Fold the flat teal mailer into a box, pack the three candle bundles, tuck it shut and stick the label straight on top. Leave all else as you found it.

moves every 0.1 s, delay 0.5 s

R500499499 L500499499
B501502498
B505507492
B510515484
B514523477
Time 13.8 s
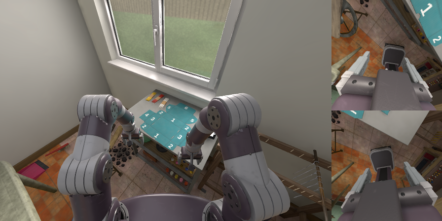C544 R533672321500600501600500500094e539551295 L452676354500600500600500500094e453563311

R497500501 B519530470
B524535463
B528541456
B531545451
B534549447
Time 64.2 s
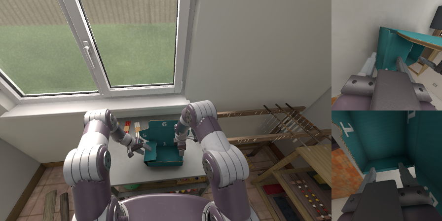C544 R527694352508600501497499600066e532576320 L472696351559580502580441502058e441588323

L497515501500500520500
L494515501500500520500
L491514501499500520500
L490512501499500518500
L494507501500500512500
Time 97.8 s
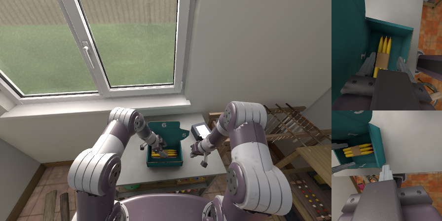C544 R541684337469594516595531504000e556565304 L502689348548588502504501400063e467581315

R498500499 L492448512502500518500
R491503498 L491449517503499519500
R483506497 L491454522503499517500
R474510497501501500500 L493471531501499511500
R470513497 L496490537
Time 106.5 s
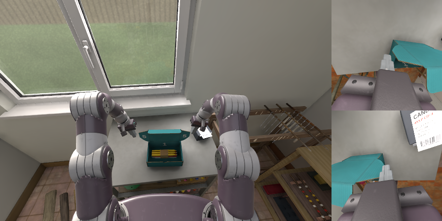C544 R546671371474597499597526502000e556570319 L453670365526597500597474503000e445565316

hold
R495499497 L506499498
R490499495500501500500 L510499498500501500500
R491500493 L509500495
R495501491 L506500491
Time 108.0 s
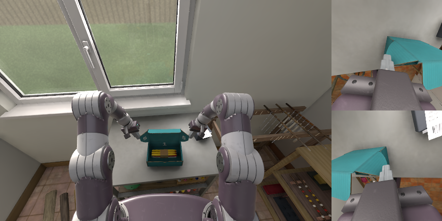C544 R541671362468595500595532502000e555565317 L460671360532595501595468501000e446564316

R488511493490497492500 L513511493490503508500
R497516492490497489500 L503516492490502511500
R503514487494499488500 L498514487494501511500
R505509480499500489500 L496509480498501510500
R505508474501500490500 L496507473500500510500
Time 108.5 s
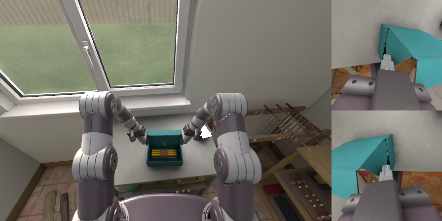C544 R530674353468594487595533502000e549566317 L470673352533594488594467502000e452565317

R506511470500499489500 L496510470500500511500
R506516469500499490500 L496515470500500510500
R505520471500500493500 L496519471500500507500
R504522475500500496500 L498521475500501504500
R502521480 L499517480
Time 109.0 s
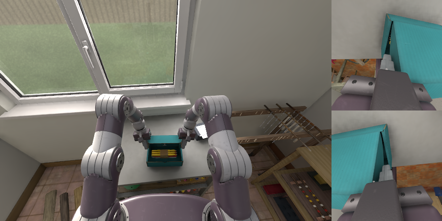C544 R529680347486595474599515501000e542570319 L472680346515596475599485502000e459569319

R501513488 L498495489503505499500
R500504495 L497470498506510498500
L501457504508519497500
L508456508509528496500
L514461512510533496500
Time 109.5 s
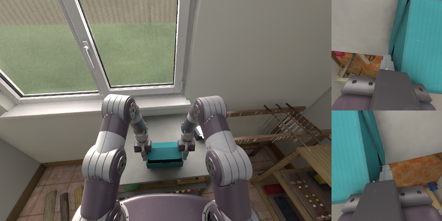C544 R531689333500597474600501502000e537571319 L470689332501597475600500502000e465570320

L517468514509534496500
L512481509505522498500
hold
L501499500
L500499499500500499500
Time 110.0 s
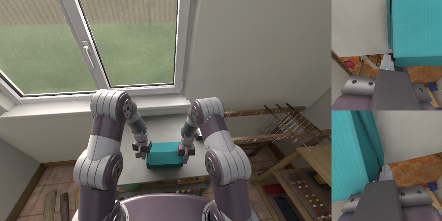C544 R531693330500597474600500502000e536573319 L471675331499599486597497474000e465557308

hold
hold
R499499499500499507500 L511502499501514500540
R498498499500498514500 L523503500501529500540
R499500499500498511500 L531504501502537499540
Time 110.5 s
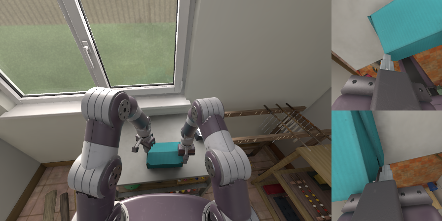C544 R531693330500597474600500502000e536573319 L476667335499600495583498444000e466551302

R501503499 L534504501502541498536
R500505499 L532506500502543498500
R499505499 L528509501502540498500
R499504499 L519516501502526499500
L510523500501510499500
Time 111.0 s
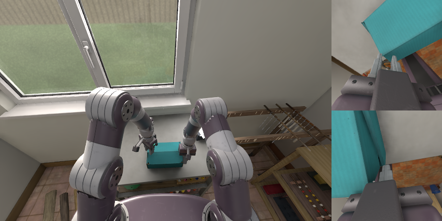C544 R531692330491596474599510503000e540572320 L481667335499600496569498428041e470552302

L504521501
L501515503
L499511507501500500500
L499508511
L499507513
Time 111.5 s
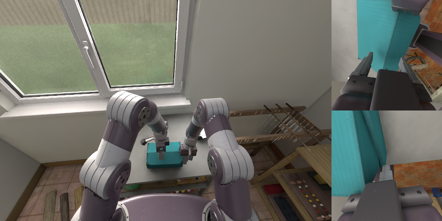C544 R530694330487596474599514504000e541574321 L496673336499600500507500400077e479557304

L499508512
L499507510
L499508507
L499510502505500500500
L499511497509500501500
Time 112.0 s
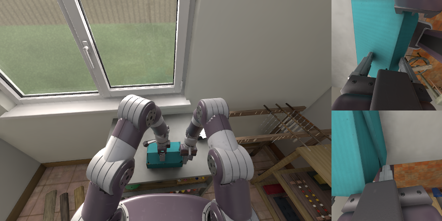C544 R530694331487596474599514504000e541574321 L497681339500600500504500400077e481563309

L499512495511500501500
R500501499 L499512495510500500500
R500497499 L500511495507500500500
R500493499 L500509494504500500500e504508496
R500493499 L500507494e504505500
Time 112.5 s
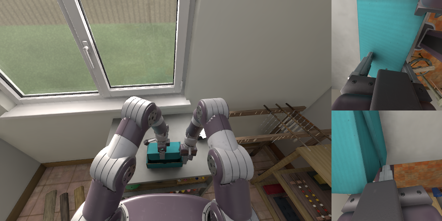C544 R531694330487596474599514504000e541574321 L497686344500600502504502400077e482568313

L500505495
L500504496499500500500
hold
hold
hold
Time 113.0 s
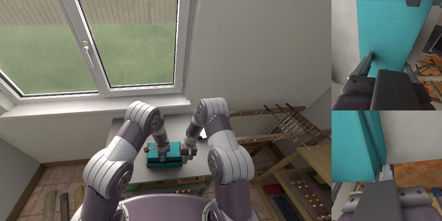C544 R531692330488596474599514504000e541573320 L497690343499598520504520402077e485570309

R504497498502500501540 L499500496495500500517
R509495497504501501540 L499499493491500500500
R511495497505501501540 L498500492490500500500
R510495497505501501522 L499498492491500499500
R509493497505501502500 L499498491490501499500
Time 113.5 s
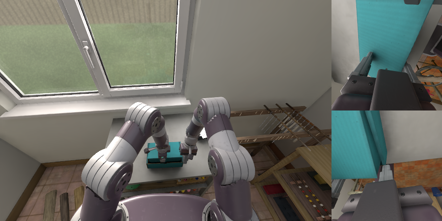C544 R531692330488596474599514504000e541572320 L497691343499598521505521402078e485570309

R511494498507499500500 L500498492491501499500
R522495506516493494500 L500503493494500499500
R531495516526486488500 L500509494
R534496525530479483500 L499512495
R533498531529475479500e499503494 L499512497e501507505
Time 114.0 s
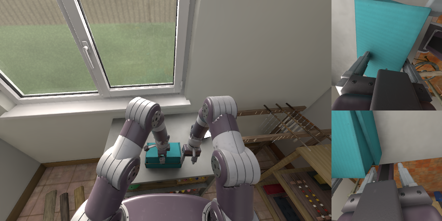C544 R535690329486597481599515504062e544569317 L496689341499600509505509401094e484568312

R530499533527472478500 L499511498e503510506
R530498534526470478500 L499509499
R528497535525468478500 L499505500
R527496535523467479500
R526496535522465480500
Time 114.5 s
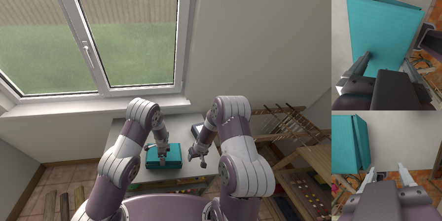C544 R548687336500599514597496525062e548563310 L497691339500600502504502400094e484570314

R525497534520464481500
R524497534519463483500
R524497532517462484500
R520497525514467487500
R516498518510474490500
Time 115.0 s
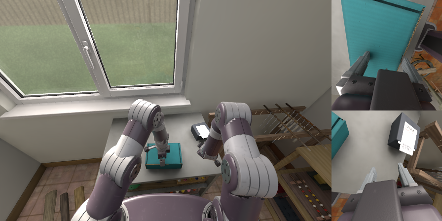C544 R565687355514577562559443558062e556573314 L497694339500600502504502400094e485573316

R508499509505486495500
R502499503502495498500
hold
hold
hold
